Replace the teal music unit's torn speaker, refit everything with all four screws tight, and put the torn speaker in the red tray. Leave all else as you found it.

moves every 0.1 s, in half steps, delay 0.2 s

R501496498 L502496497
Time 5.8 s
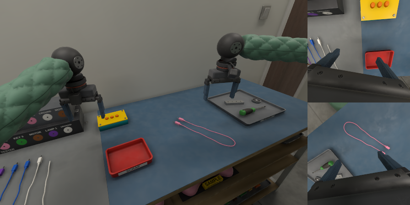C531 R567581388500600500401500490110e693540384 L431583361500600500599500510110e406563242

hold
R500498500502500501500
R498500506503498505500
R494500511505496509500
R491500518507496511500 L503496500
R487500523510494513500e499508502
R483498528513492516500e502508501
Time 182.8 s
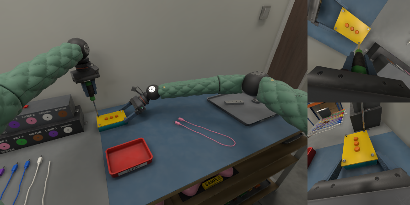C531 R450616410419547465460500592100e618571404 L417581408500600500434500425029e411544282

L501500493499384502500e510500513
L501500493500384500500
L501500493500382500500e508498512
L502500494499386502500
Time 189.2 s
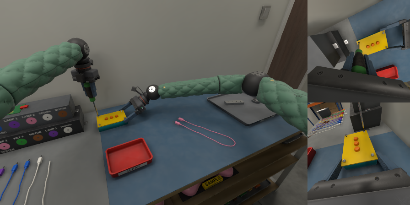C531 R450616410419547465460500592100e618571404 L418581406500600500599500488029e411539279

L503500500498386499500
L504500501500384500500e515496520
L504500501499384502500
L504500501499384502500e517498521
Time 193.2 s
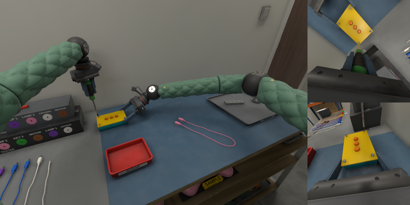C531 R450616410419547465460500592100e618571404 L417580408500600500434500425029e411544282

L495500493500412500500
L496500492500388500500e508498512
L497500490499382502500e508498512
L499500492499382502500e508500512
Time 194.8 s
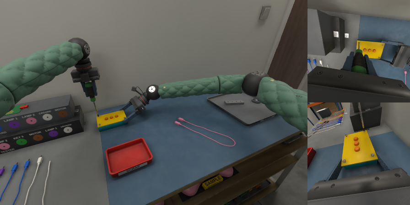C531 R450616410419547465460500592100e618571404 L419581406500600500593500536029e411538279

L503500502500384500500
L502500501500386500500e515498522
L502500501500386500500
L500500503500384500500e518496522
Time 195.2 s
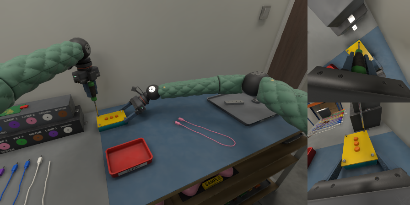C531 R450616410419547465460500592100e618571404 L420581407500600500536500593029e412535279

L500500503499386502500
L499500502499386502500e518496522
L497500500500408500500
L497500498500452500500
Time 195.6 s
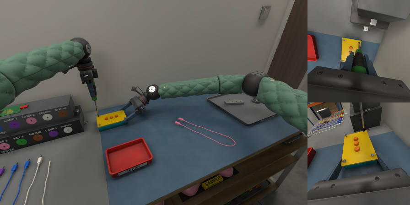C531 R450616410419547465460500592100e618571404 L420581408500600500456500590029e414532280

L498500496500488500500
hold
hold
L502494497499540502500
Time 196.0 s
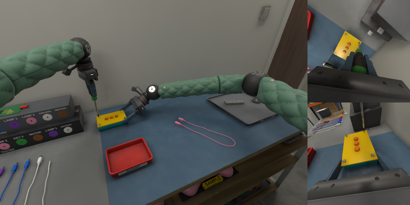C531 R450616410419547465460500592100e618571404 L419581408501600501430500572029e414531280

L504490495499580502500e509516520
L503488492500602500500e506518518
L502488491500612500500e503522512
L500496490500616500500e500528516
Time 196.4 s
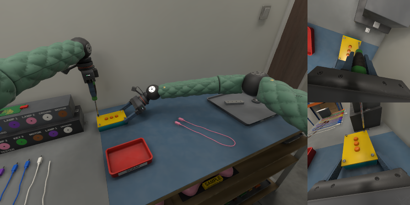C531 R450616410419547465460500592100e618571404 L420580408500600500460500592029e414531280

L499498492500618500500e500528516
L499498492498616499500
L499496492500618500500e502530517
L498496493500618500500e505522517
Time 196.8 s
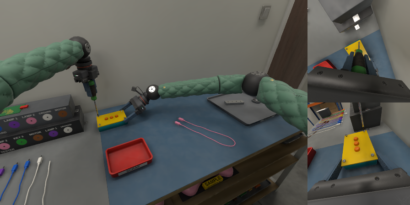C531 R450616410419547465460500592100e618571404 L420580406500600500540500592029e412534279

L497496495500616500500
L495496496500614500500e506524518
L492498497500612500500
L494496498500612500500e508520519
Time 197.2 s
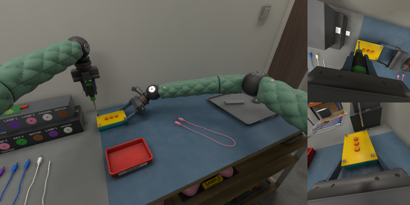C531 R450616410419547465460500592100e618571404 L419580405500600500595500532029e411537279

L496498499500610500500
L496496499500610500500e509518520
L496498499500610500500
L498496503500612500500e513518523
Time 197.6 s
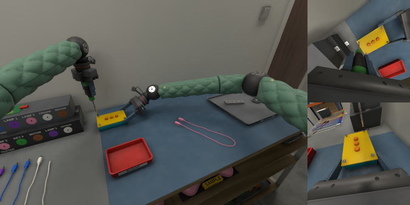C531 R450616410419547465460500592100e618571404 L418580406500600500589500454029e411539279

L498498503500610500500
L499496504502612501500e513516523
L500496503502612501500
L502494504500612500500e516514525
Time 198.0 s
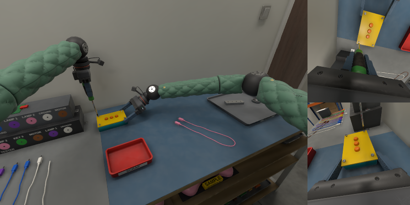C531 R450616410419547465460500592100e618571404 L417580406500600500529500404029e411541280

L502496504500614500500
L505500504500618500500
L506506502500618500500e513520523
L504508501500566500500
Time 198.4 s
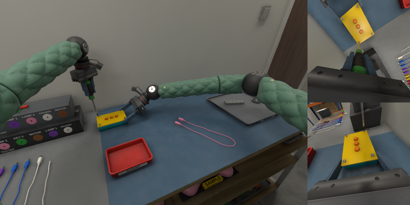C531 R450616410419547465460500592100e618571404 L417580408500600500450500413029e411543281

L498502496500478500500
L495500493500412500500
L496500492500388500500e507504511
L499500492499384502500e508500512
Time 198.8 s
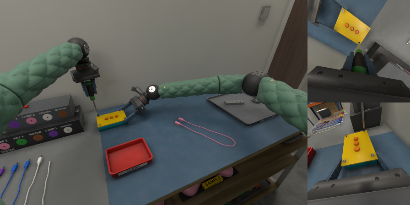C531 R450616410419547465460500592100e618571404 L417581408500600500433500426029e411544282

L499500492499386502500
L502500491499384502500e508502512
L502500491499386502500e510498513
L503500492499384502500e512496514
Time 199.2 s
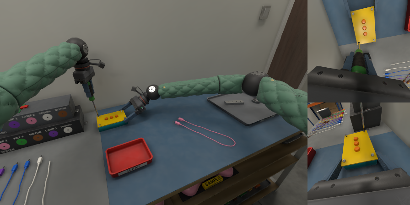C531 R450616410419547465460500592100e618571404 L417581407500600500509500400029e410543281

L503500492500384500500e508502512
L504500495500384500500e510502516
L504500495500386500500
L505500497500386500500e512500517
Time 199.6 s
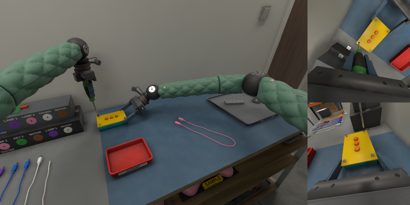C531 R450616410419547465460500592100e618571404 L418581406500600500580500440029e410541279

L505500497500386500500
L505500497500386500500e512498517
L504500498500386500500
L504500498500384500500e514496521
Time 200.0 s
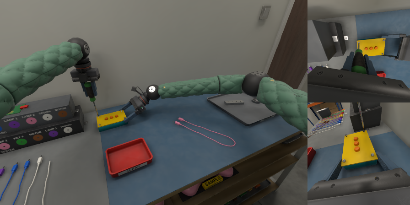C531 R450616410419547465460500592100e618571404 L419581406500600500599500517029e411539279

L504500501499386502500
L503500502499388502500e518498522
L502500501500384500500
L502500501500384500500e517496521
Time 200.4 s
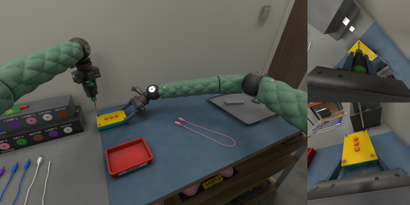C531 R450616410419547465460500592100e618571404 L420581406500600500554500584029e412536279

L500500503500386500500
L500500503497386500500e520498526
L499500502500384500500
L497500500500408500500e515498520
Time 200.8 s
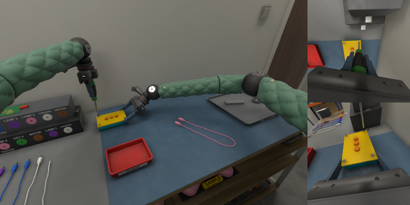C531 R450616410419547465460500592100e618571404 L420581407500600500476500597029e413533280

L498500499500454500500
hold
hold
L498500496500500500500
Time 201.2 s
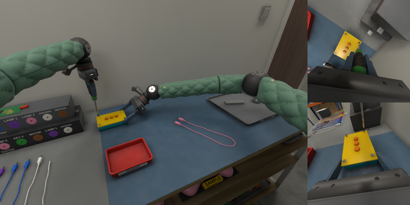C531 R450616410419547465460500592100e618571404 L420581408500600500431500572029e414531280

hold
hold
R501498498500500500507 L502494497500540500500
L504490495499580502500
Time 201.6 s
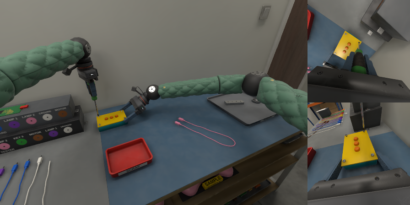C531 R450616410419547465460500592100e618571404 L419581408500600501430500572029e414531280

L503488492500602500500e505522519
L502490491500610500500e503520515
L500494490500614500500e502524514
R500498497501500498510 L502498491500616500500e502526514
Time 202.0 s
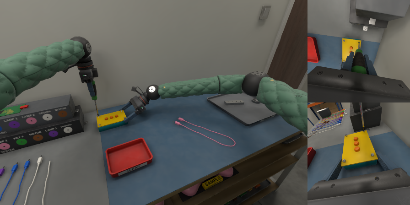C531 R450616410419547465460500592100e618571404 L420580407500600500480500598029e414532280

L499498492498616499500e505524517
R500494497 L498496493500616500500
L496494492500616500500
L496496492500616500500e505522517
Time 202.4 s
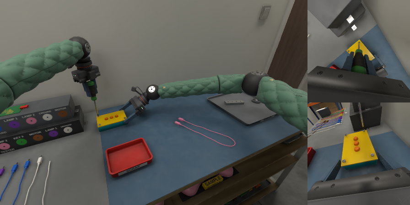C531 R450617410419547465460500592110e618570404 L420580406500600500559500581029e412535279

R501496498500500500492 L494498495500614500500e506520518
L495496496500612500500e508520519
L494498498500610500500
R500498497500500500508 L496496499500612500500e510522523
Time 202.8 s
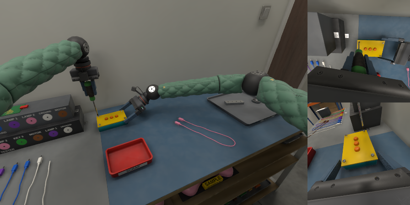C531 R450616410419547465460500592109e618570404 L419580405500600500599500512029e411537279

L494498501500612500500
L496496502502612501500e510520523
L496498502502610501500
L498496503500610500500e514516524
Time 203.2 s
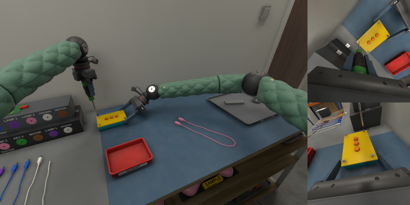C531 R450616410419547465460500592110e618570404 L417580406500600500577500436029e410540279

L499496504500610500500
L500494503500612500500e514516527
L503496502500610500500
L505496504500614500500e516516525
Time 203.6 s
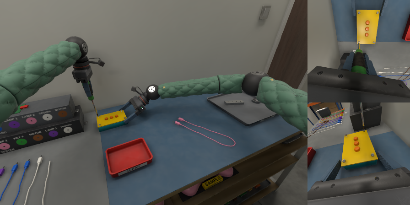C531 R450617410419547465460500592110e618570404 L417580407500600500509500400029e411542280

L505502504502614501500
L505506504502616501500e511522522
R501496498 L502508501500568500500
L500504497500478500500
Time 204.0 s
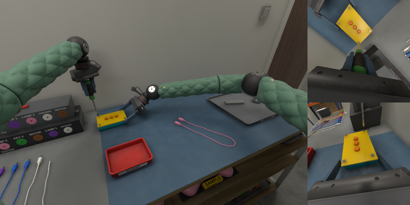C531 R450617410419547465460500592110e618570404 L417580408500600500433500426029e411544282

L498500493500412500500e508504512
L496500492500388500500
L496500492500384500500e508500512
L499500492499384502500e508504512
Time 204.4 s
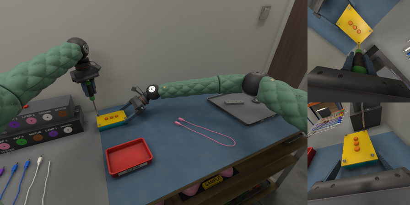C531 R450616410419547465460500592110e618570404 L417581408500600501449501414029e411545282

L502500491499382502500e508500512
L502500491499384502500e508502512
L502500491500384500500e508502512
L503500492500386500500e508502512
